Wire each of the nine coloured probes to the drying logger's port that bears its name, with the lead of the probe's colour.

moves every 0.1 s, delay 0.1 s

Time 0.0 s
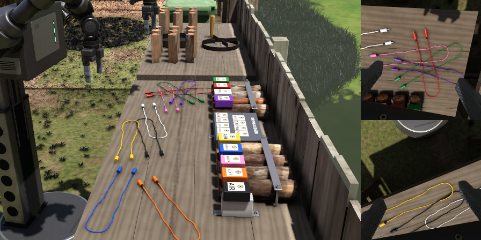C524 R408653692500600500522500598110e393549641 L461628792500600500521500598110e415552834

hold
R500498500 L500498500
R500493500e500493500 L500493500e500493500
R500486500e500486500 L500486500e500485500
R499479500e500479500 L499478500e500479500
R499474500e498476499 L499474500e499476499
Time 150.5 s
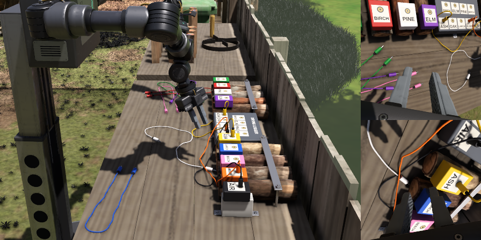C524 R517676617535593487568484572026e484571580 L504640759531585457462470413027e431576821

R493524476489478508500
R494524481493485506500
R496520486496491504500
R498511493498496502500
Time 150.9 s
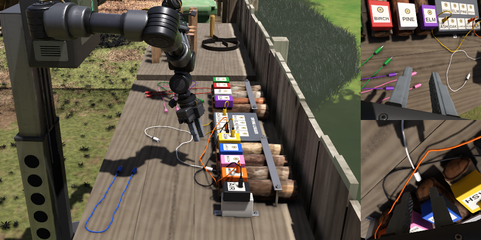C524 R515685609530594484550499587026e484575578 L504640759531585457462470413027e431576821

hold
hold
hold
hold
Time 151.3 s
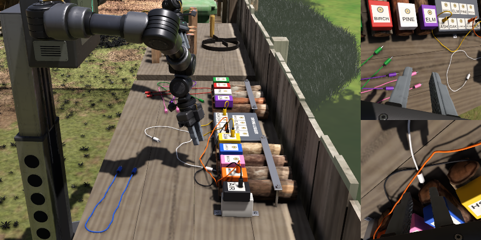C524 R515686608530594483549500587026e484576578 L504640759531585457462470413027e431576821

hold
R499500500
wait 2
R500500500500500500493
R498504501
R494510502501499501500
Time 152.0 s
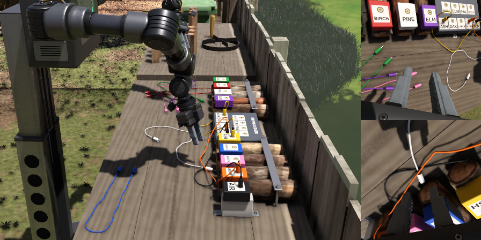C524 R515686608530594483549500587026e484576578 L504640759531585457462470413027e431576821

R489518503501498502500
R485524504501498503500
R482530506502498504500
R482533506503497505500
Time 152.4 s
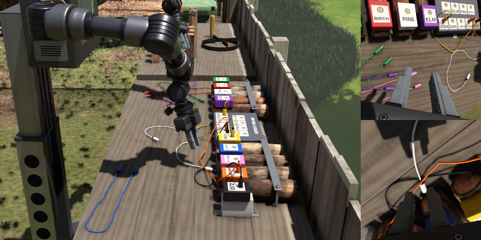C524 R510694610527595485547500588019e484583579 L504640759531585457462470413027e431576821

R486533504
R493531502501499502500
R498525500
R501517499
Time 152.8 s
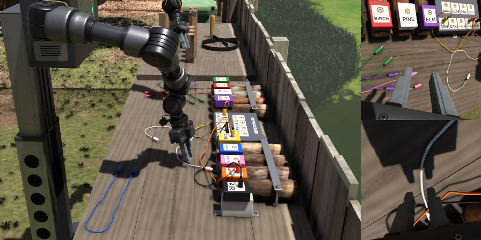C524 R505707611523597488545500589019e482593580 L504640759531585457462470413027e431576821

R502509499
R501506500
hold
R500501500
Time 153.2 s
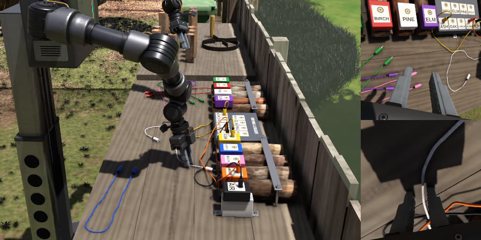C524 R506711611523597488545500589019e482595581 L504640759531585457462470413027e431576821

hold
R500500499500500500480
hold
hold
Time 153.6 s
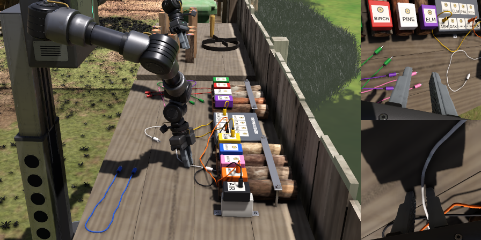C524 R506711611523597488545500589003e482595581 L504640759531585457462470413027e431576821

hold
hold
hold
R498496501
R495493502
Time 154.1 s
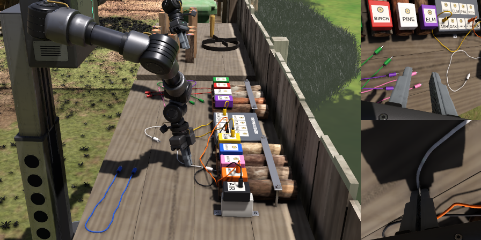C524 R506711611523597488545500589002e482595581 L504640759531585457462470413027e431576821

R490488503
R483486504
R475487507
R469491509501500501500
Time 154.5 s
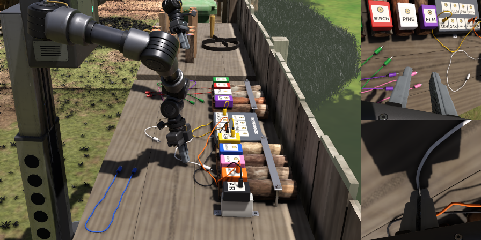C524 R501706612523597488545500589002e483591580 L504640759531585457462470413027e431576821

R465495510501500502500
R464497509501500503500
R464499510501500504500e497511499
R465500512502500504500e496514499
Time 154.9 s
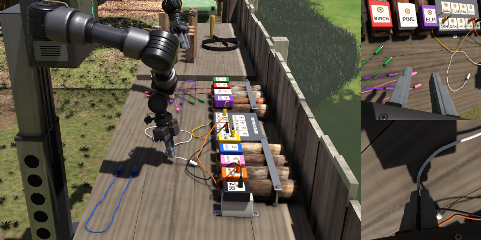C524 R487704616521597490545500589002e482593580 L504640759531585457462470413027e431576821

R466501515502500504500e498513504
R467502517502500504500
R467502518502500504500
R468502519502500504500
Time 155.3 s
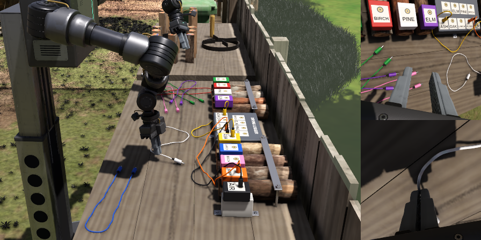C524 R473704622515599493545500589002e482598583 L504640759531585457462470412027e431576821

R469503519501500503500
R471504518501500503500
R478507513e496518512
R487510508e493522499
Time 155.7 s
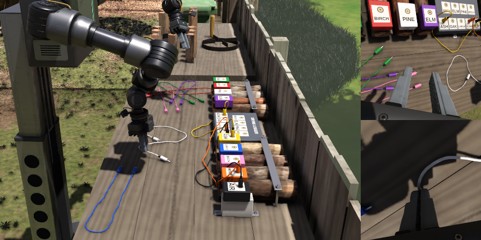C524 R461706630511599494545500589002e481604590 L504640759531585457462470413027e431576821

R496510502501500501500
R501508498501500501524
R502505497500500500500
R501502499
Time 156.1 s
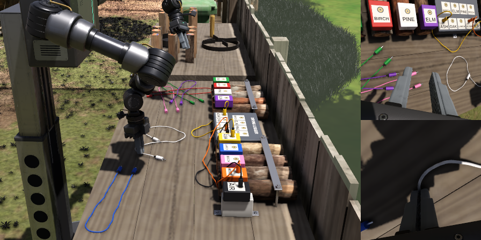C524 R460709631510599495545500589007e479609588 L504640759531585457462470413027e431576821

hold
R500499500
R501497499
R502494498
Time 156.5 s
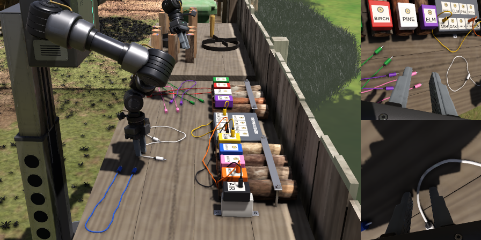C524 R460709631510599495545500589026e479608588 L504640759531585457462470413027e431576821

R504489497
R506484496
R507477495
R508470495
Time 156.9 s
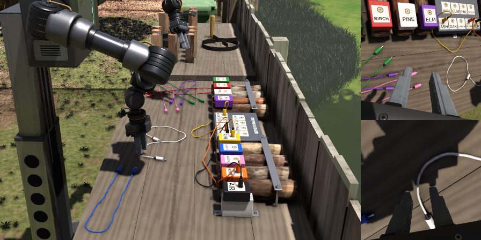C524 R462704629510599495545500589026e481603586 L504640759531585457462470413027e431576821

R509461495
R510455494
R510452493
R509454494
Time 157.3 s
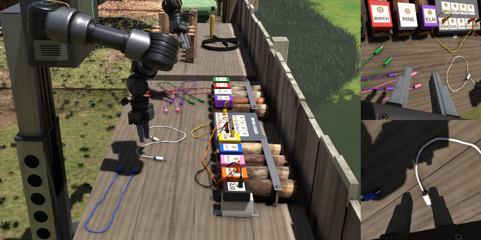C524 R465688627510599495545500589026e484588583 L504640759531585457462470413027e431576821

R507464496
R505475496
R503488498
hold
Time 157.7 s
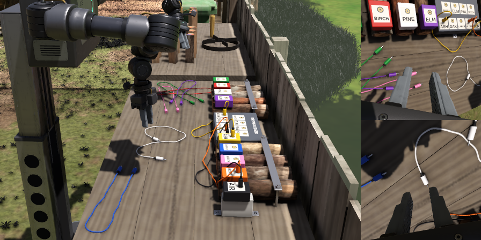C524 R468675625510599495545500589026e484578581 L504640759531585457462470413027e431576821

hold
hold
hold
R502497493501504499500 L497502491500498500500
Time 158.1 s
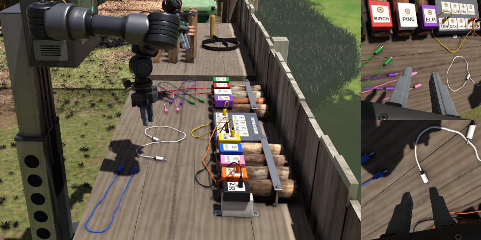C524 R468674625510599495545500589026e484578581 L504640759531585457462470413027e431576821

R505493485503509499500 L494506480499496500500
R509488476505515498500 L490510463498492500500
R510485469507521497500e484484452 L487513450496489499500
R511484467508525497500 L484516440494485499500
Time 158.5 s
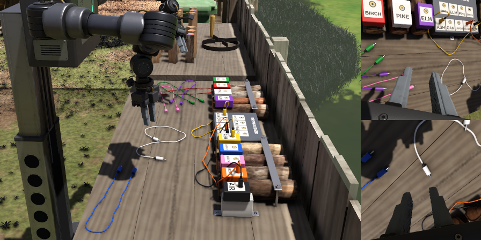C524 R471670617512599499562493579026e480573567 L501644746535584458471467410027e434578819

R510485470509527497500 L483517437492482500500
R510486474509527497500 L483516439488479501500
R509487477510527498500 L485516443485477501500e535525477
R508489479510527499500 L486514450484476502500
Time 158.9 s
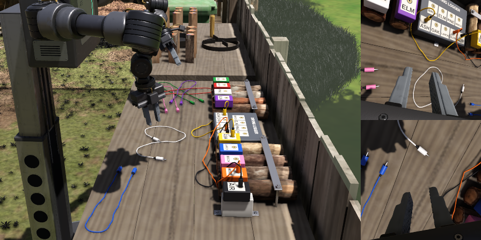C524 R475664606517598506586482548026e470570547 L494651721547578458497454411027e448587811

R507490480510528499500 L487512456483476503500
R507490481511528500500 L489511460482476504500
R507490481511527500500 L490510464482476505500
R507491482511526501500e467498469 L492509468482477506500
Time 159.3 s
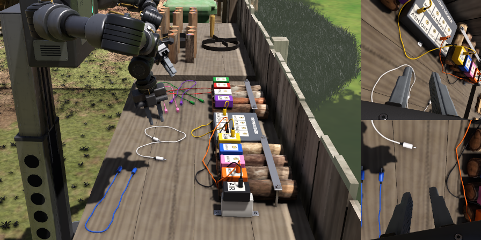C524 R478660598521597513597478509026e458569533 L490656704557570458527435429027e459600800

R506491482512527501500e468498473 L492508469482478507500
R506491483512527502500 L492508471483478508500
R506491483512527502500 L492507471483478508500
R507491482513526503500 L493507471483477509500e519519466
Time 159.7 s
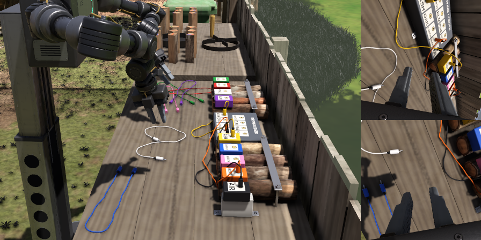C524 R481657591525595521593482469026e445569522 L487659692563566460553425460027e466611788

R507490481513526503500 L493508473483477510500e516519466
R507489481513526504500 L493507474484478510500e514518465
R507490481513525504500 L492507474484478510500e505527466
R508489480514525505500 L493507474485478511500e499532466
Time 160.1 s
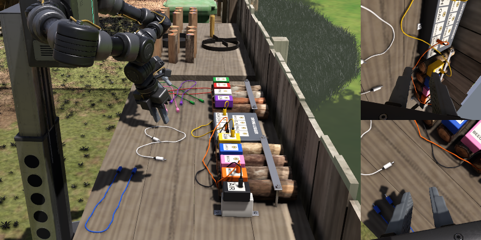C524 R484653583529591528576495435026e432570515 L484662681566567465570429497027e471620774

R508488477514525505500 L493507473485478512500
R509486474514525506500 L493507472486478512500
R510485471514525506500 L492507471486477512500
R512483468514523506500 L492508470487477513500
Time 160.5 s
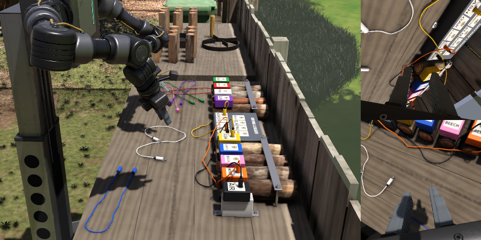C524 R487647573533588535548516414026e419571510 L481666670564572472576445534027e468634759

R512483467513520506500 L493508470488477513500
R511485472509514504500 L492509469488477513500
R508489479505508503500 L492509468489477513500
R505494488 L491512465490476515500
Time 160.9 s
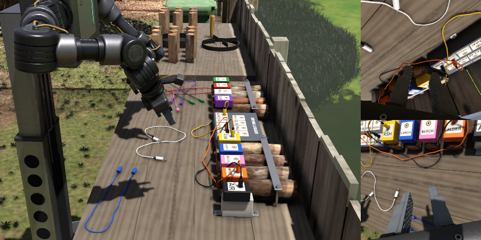C524 R492641561535585539528531409026e412571508 L477669657558579479568467565027e462645742

R502498496500501500500 L490514462491477515500
R500500500 L488517458491477515500
L488519456492477515500
L487523455494478516500
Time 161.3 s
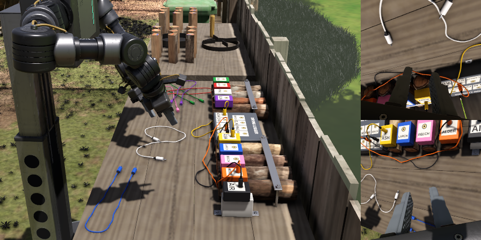C524 R492641560536585539527531409026e412571508 L473676640545588486547489587027e452652720

L488524457495480514500
L490520466497486510500e480501461
L495510482498494504500
L499503495
